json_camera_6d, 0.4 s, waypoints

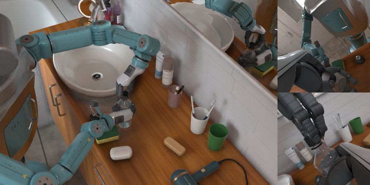R -54 47 1502, 8 -45 89, 100 8 -6, 12, tips 14 28 122, 20 58 122, 3 52 123. L -50 7 1416, -1 72 70, 70 -49 52, 17, tips 21 -31 124, 19 -66 126, 4 -58 124. Camera 1190, 2 -70 -71
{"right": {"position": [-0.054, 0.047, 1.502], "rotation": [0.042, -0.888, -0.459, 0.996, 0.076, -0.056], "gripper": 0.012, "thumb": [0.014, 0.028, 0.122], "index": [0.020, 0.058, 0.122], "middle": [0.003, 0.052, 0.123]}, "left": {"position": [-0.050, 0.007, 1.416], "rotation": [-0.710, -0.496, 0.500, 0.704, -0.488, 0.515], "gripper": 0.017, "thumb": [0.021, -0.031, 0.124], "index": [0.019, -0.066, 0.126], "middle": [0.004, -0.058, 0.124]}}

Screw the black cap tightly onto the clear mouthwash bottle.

{"right": {"position": [-0.053, 0.047, 1.503], "rotation": [0.042, -0.888, -0.458, 0.996, 0.076, -0.054], "gripper": 0.000, "thumb": [0.017, 0.054, 0.114], "index": [0.020, 0.044, 0.117], "middle": [0.005, 0.044, 0.118]}, "left": {"position": [-0.051, 0.009, 1.417], "rotation": [-0.496, -0.620, 0.608, 0.868, -0.346, 0.355], "gripper": 0.001, "thumb": [0.019, -0.060, 0.112], "index": [0.019, -0.039, 0.115], "middle": [0.004, -0.056, 0.122]}}
